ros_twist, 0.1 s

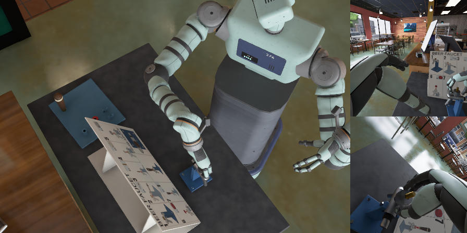R 575 12 147, 0 -1 -100, 53 85 -1, 35, tips 12 16 104, 20 63 105, 5 63 105. L 457 268 331, 29 -73 -62, -95 -16 -26, 81, tips 13 10 103, 18 -89 104, 3 -89 105. Base. Camera 1080 175 1522, -41 -22 -89, -50 86 2

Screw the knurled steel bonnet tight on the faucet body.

right_twist: {linear: {x: 0.003, y: -0.002, z: -0.003}, angular: {x: -0.02, y: 0.01, z: 2.12}}
right_gripper: {position: 0.035}
right_thumb: {thumb_x: 0.000, thumb_y: 0.000, thumb_z: 0.000}
right_index: {index_x: 0.000, index_y: 0.000, index_z: 0.000}
right_middle: {middle_x: 0.000, middle_y: 0.000, middle_z: 0.000}
left_twist: {linear: {x: 0.000, y: 0.000, z: 0.000}, angular: {x: 0.00, y: 0.00, z: 0.00}}
left_gripper: {position: 0.081}
left_thumb: {thumb_x: 0.000, thumb_y: 0.000, thumb_z: 0.000}
left_index: {index_x: 0.000, index_y: 0.000, index_z: 0.000}
left_middle: {middle_x: 0.000, middle_y: 0.000, middle_z: 0.000}
cmd_vel: {linear: {x: 0.000, y: 0.000}, angular: {z: 0.00}}
